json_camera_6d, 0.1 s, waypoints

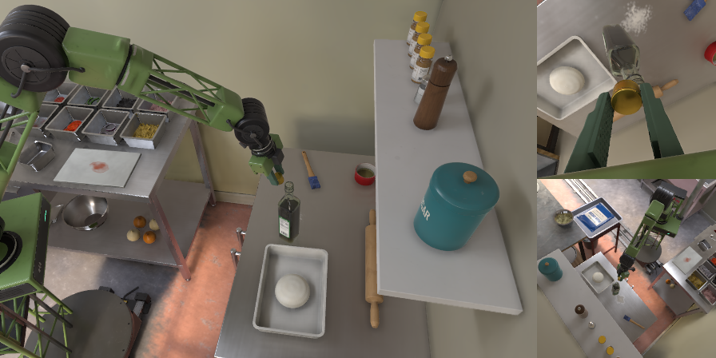R 29 -1 1086, 31 59 75, 40 -79 46, 31. Camera 1141, -4 -66 -75
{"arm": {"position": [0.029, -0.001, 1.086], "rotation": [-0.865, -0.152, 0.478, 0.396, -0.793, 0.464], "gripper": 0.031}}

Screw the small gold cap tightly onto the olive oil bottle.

{"arm": {"position": [0.029, -0.001, 1.086], "rotation": [-0.943, 0.106, 0.314, 0.105, -0.803, 0.587], "gripper": 0.000}}
